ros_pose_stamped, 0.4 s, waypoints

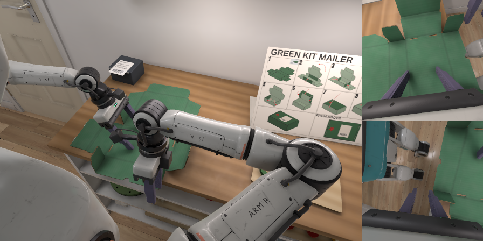R 277 -134 58, -21 -2 -98, 98 6 -21, 40. L 465 25 19, 2 -43 -90, -100 -4 0, 89. Base. Camera 57 -288 647, 63 21 -75, 31 -95 0
right_pose: {position: {x: 0.2769, y: -0.1339, z: 0.0577}, orientation: {x: -0.682, y: -0.724, z: 0.078, w: 0.072}}
right_gripper: {position: 0.0400}
left_pose: {position: {x: 0.4651, y: 0.0246, z: 0.0185}, orientation: {x: 0.702, y: -0.677, z: 0.159, w: 0.153}}
left_gripper: {position: 0.0892}
base: {forward: 0.0000, left: 0.0000, turn_left: 0.000}

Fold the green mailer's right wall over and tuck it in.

right_pose: {position: {x: 0.3011, y: -0.1327, z: 0.0706}, orientation: {x: -0.684, y: -0.727, z: 0.041, w: 0.038}}
left_pose: {position: {x: 0.4635, y: 0.0258, z: 0.0039}, orientation: {x: 0.703, y: -0.678, z: 0.153, w: 0.151}}
left_gripper: {position: 0.0896}
